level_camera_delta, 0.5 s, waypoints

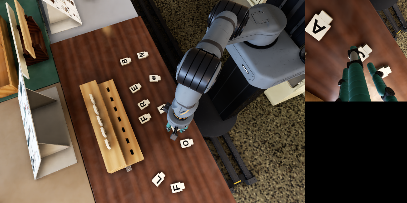R 116 975 266, 0 100 0, 91 0 42, 54. Base. Camera 1013, 1 93 37, 100 -1 0

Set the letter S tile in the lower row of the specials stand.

R500519500501499499500
